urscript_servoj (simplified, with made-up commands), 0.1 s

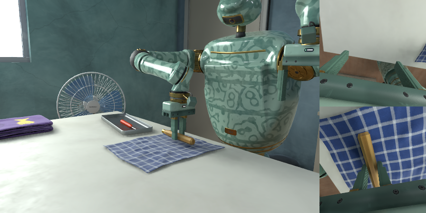R joints 107 13 -100 103 -120 96 -28, 457 0 34, 1 0 -100, 100 -2 1, 22. L joints 157 78 -122 119 153 -128 85, 416 387 208, 0 0 -100, 0 -100 0, 110. Torso joints 193. Base. Camera 1022 625 288, -60 -78 -18, -79 61 1
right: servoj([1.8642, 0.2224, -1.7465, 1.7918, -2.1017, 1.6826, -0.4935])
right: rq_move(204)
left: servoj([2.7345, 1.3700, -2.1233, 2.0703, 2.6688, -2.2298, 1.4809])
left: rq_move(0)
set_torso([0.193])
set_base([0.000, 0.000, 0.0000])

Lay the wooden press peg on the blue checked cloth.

right: servoj([1.8424, 0.2268, -1.7661, 1.7996, -2.1179, 1.6582, -0.5047])
right: rq_move(218)
set_base([0.000, 0.000, -0.0001])
